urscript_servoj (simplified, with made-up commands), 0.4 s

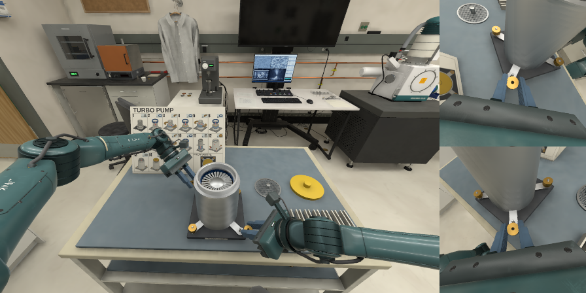R joints 73 44 -104 124 -145 37 41, 392 -12 76, 35 62 -70, 87 -49 0, 22. L joints 81 37 -106 53 -37 77 -108, 533 207 78, -23 -67 -71, -95 32 0, 22. Torso joints 463. Base. Head 11 34. Camera 116 18 549, 81 16 -57, 20 -98 0
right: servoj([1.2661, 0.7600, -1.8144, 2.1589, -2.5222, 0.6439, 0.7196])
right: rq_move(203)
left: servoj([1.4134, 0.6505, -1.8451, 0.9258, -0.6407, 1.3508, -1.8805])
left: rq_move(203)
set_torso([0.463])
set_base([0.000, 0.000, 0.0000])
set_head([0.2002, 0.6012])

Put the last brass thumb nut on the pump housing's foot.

right: servoj([1.2544, 0.6838, -1.7945, 2.0935, -2.5108, 0.6555, 0.7230])
right: rq_move(255)
left: servoj([1.4096, 0.6521, -1.8437, 1.0012, -0.6542, 1.2900, -1.8360])
left: rq_move(255)
set_base([0.000, 0.000, 0.0001])
